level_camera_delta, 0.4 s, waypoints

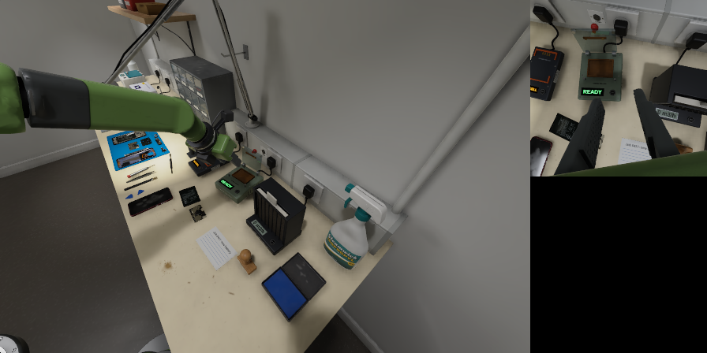R -98 373 445, 28 85 44, 90 -7 -43, 40. Camera 1390, 0 70 72, 100 0 0

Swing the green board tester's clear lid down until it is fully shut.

R538533647538523483500
